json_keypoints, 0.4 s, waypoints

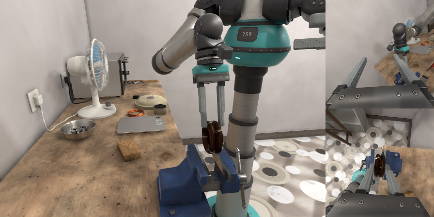R 402 47 226, 24 24 -94, 70 -71 -1, 32. L 413 207 433, 33 -94 -7, -87 -27 -42, 80. Camera 835 247 447, -72 -59 -37, -63 77 -2
{"right": {"points": [373.3, 18.3, 339.5, 383.5, 65.5, 226.6, 419.8, 28.6, 226.3]}, "left": {"points": [373.3, 319.8, 441.0, 369.8, 193.2, 411.7, 456.3, 220.6, 453.6]}}

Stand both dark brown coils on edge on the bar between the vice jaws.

{"right": {"points": [375.4, 16.2, 303.1, 396.0, 52.4, 190.1, 410.1, 38.2, 189.9]}, "left": {"points": [373.1, 319.7, 441.1, 369.6, 193.1, 411.7, 456.1, 220.5, 453.7]}}
